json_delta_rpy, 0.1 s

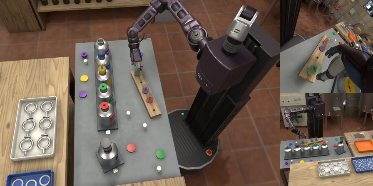R 271 -380 132, 0 0 -100, 21 98 0, 63, tips 13 1 104, 20 77 105, 5 77 106, -8 34 55, -18 33 50. Base. Camera 715 400 1250, -27 -45 -85, -88 47 4

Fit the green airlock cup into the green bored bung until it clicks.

{"arm": {"position": {"x": 0.0, "y": 0.1, "z": -1.8}, "rotation": {"roll": 0.1, "pitch": -0.1, "yaw": 0.3}}}
